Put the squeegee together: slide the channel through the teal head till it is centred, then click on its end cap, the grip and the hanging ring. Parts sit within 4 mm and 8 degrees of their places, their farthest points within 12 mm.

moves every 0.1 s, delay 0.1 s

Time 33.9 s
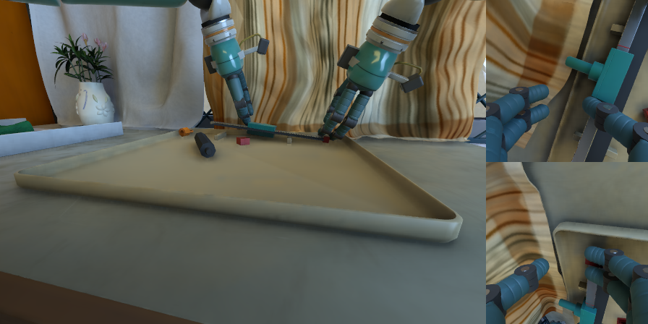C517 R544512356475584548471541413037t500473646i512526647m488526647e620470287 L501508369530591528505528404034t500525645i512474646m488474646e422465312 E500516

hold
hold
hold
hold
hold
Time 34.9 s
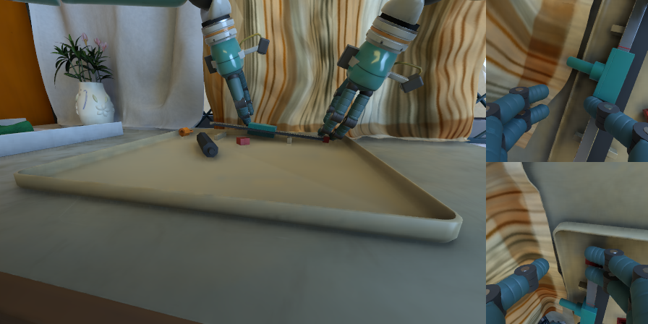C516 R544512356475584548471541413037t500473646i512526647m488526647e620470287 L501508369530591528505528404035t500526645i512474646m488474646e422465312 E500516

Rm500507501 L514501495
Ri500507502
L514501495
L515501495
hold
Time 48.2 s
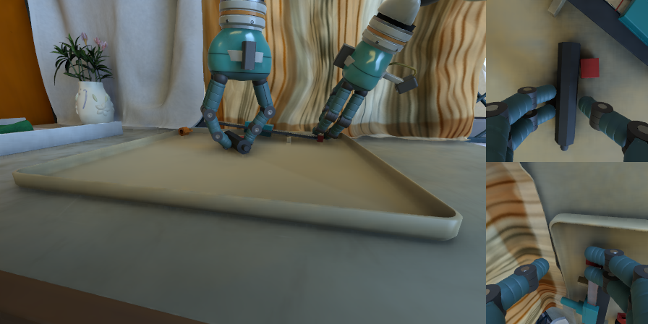C517 R541512356473583549470541414037t500473646i512526646m488526647e619470288 L498515334495598517596500529019t500518646i512483647m488483647e427462312 E500516

Lt500488494i500510496m500509496
Lt500477488i500518492m500517492
Lt500473486i500521491m500521491
Ri500500501m500503500 Lt500473486i500523490m500522490
hold
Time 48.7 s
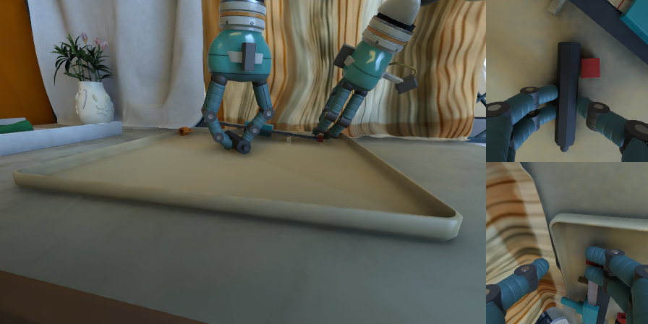C517 R541512356473583549470541414037t500473646i512526647m488526647e619470288 L498515334495598517596500529016t500516644i512484646m488483646e427462312 E500516

Rm500503500 Lm500523490
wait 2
L500499500
L500497500
L499495500
L497493500500502499500
L490492500500507500500
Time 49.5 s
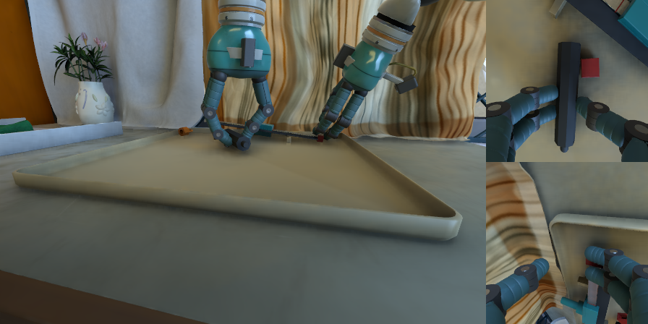C517 R541512356473583549470541414037t500473646i512526647m488526646e619470288 L497513334496598517596500528015t500516644i512484646m488483646e426461312 E500516

Rm500502501 L481493501500512500500
L473497501500517500500
L470501500500520500500
L475505500499518500500
Ri500500499 L482507501499513500500
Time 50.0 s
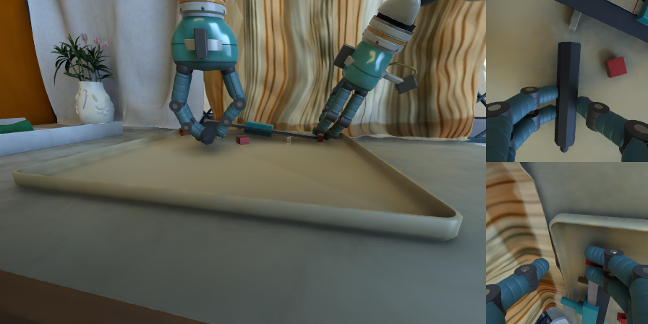C517 R541512356473583549470541414037t500473646i512526647m488526647e619470288 L484513334501598517600500499015t500516644i512484646m488483646e411461308 E500516

L491507501
L496506500500502500500
L500504500
L500502500
Ri500500501m500502501
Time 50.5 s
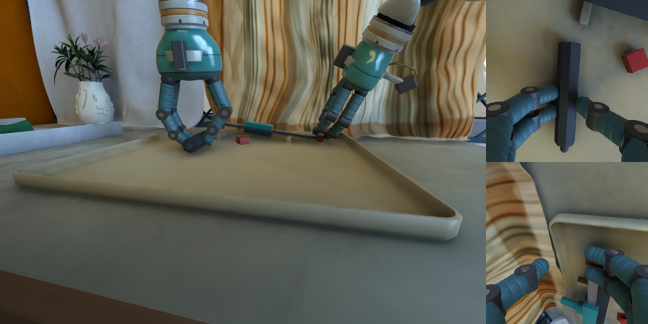C517 R541512356473583549470541414037t500473646i512526646m488526647e619470288 L482515335502599517600499492015t500516644i512484646m488483646e408462307 E500516

L500501500
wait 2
Lt500480491i500517493m500517493
Lt500493497i500506498m500506498
Lt500501500i500499500m500499500
Lt500502500i500498500m500498500
Li500498500m500498500
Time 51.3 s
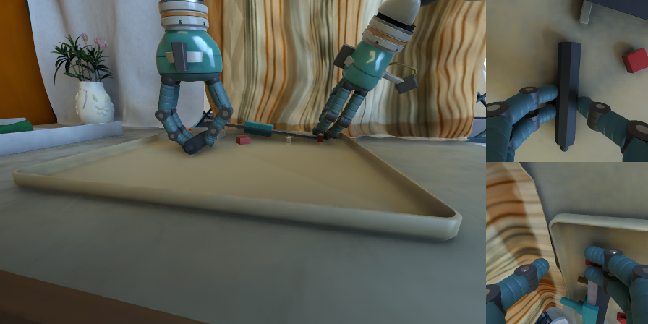C517 R541512356473583549470541414036t500473646i512526647m488526647e619470288 L482515335502599517600499493020t500519644i512481646m488481646e408463307 E500516

Lt500501500
Ri500501500
L500498500
L500495500t500503500i500496500m500497500
L500489501t500504500m500496500
L500484501t500504501i500496500
